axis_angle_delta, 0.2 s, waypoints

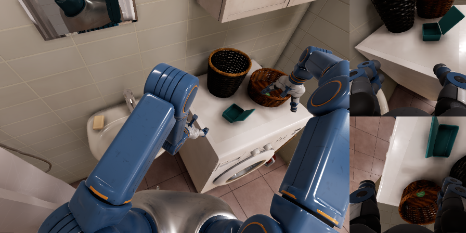R 596 -421 180, 3 4 -100, 68 73 5, 115, tips 0 -72 116, 15 71 117, -15 70 118. L 500 -56 78, 74 -45 -49, -57 -82 -10, 94, tips 0 59 116, 15 -58 117, -15 -58 117. Camera 52 5 776, 56 5 -82, 8 -100 0

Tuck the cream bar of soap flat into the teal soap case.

right position: 0.0 0.0 0.0; thumb: 0.0 0.0 0.0; index: 0.0 0.0 0.0; middle: 0.0 -0.1 0.0
left position: -0.6 4.9 2.0; rotation: 0.28 0.40 0.87 8.0; gripper: 9.4; thumb: 0.0 0.1 0.0; index: 0.0 0.0 0.0; middle: 0.0 0.1 0.0
